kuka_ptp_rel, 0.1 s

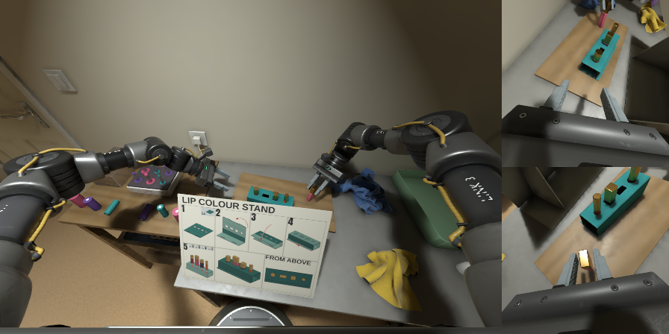R joints 92 25 -139 57 -40 68 -170, 557 -260 888, -42 54 -73, 79 61 0, 29. L joints 76 36 -96 84 -36 23 -126, 580 101 911, 2 -77 -64, -100 -3 0, 60. Torso joints 764. Base. Camera 131 0 1461, 70 0 -72, 0 -100 0

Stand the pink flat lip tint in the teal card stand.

R: GRIP(9.5)
